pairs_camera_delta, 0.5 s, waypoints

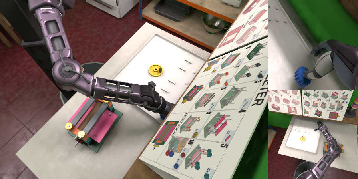R 163 111 779, 18 50 85, 96 11 -27, 52, tips 13 7 105, 20 71 106, 6 71 105, -8 34 56, -18 33 50. Base. Camera 802, -4 -48 -88

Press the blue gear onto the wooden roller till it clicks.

position x=-21 y=-12 z=+6 rotation rx=+1.1 ry=-8.0 rz=-1.0 grip=+1 thumb thumb_x=-1 thumb_y=+0 thumb_z=+0 middle middle_x=+0 middle_y=+0 middle_z=+0 ring ring_x=+0 ring_y=+0 ring_z=+0 little little_x=+0 little_y=+0 little_z=-1 | base forward=+0 left=+0 turn_left=+0.0
